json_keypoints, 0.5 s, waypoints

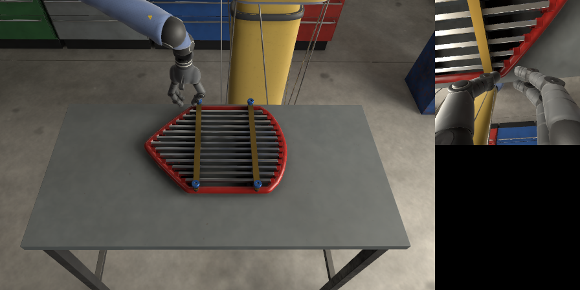R 359 -344 925, 1 0 -100, -15 -99 0, 27, tips 0 -26 177, 15 23 178, -15 23 178. Base. Camera 1266 -233 1881, -59 1 -81, 0 100 1
{"arm": {"points": [357.6, -344.3, 1045.0, 362.2, -321.1, 925.0, 355.1, -367.2, 924.9], "thumb": [0.0, -26.0, 176.9], "index": [15.2, 23.2, 178.0], "middle": [-15.2, 23.2, 178.1]}, "base": [0.0, 0.0, 0.000]}

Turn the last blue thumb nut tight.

{"arm": {"points": [327.8, -314.9, 1045.0, 331.7, -293.4, 925.0, 325.4, -336.3, 925.0], "thumb": [0.0, -22.3, 175.5], "index": [15.2, 23.0, 178.0], "middle": [-15.2, 23.5, 178.0]}, "base": [-0.1, 0.0, 0.000]}
